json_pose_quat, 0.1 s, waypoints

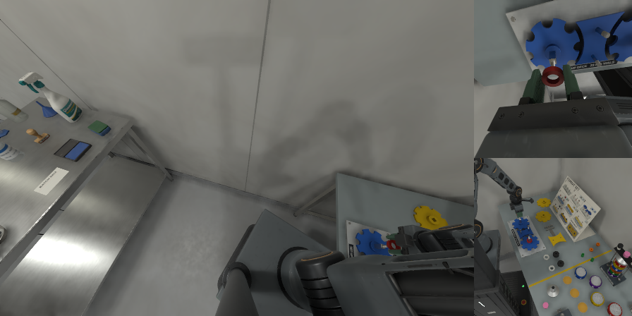R 315 -237 983, 0 0 -100, -96 -28 0, 34. Base. Camera -3 204 1600, 43 28 -86, 55 -84 0
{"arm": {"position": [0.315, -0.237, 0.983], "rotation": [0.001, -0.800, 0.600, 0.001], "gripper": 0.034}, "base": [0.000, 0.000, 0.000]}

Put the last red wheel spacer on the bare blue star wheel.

{"arm": {"position": [0.316, -0.239, 0.973], "rotation": [0.006, -0.800, 0.601, 0.002], "gripper": 0.023}}
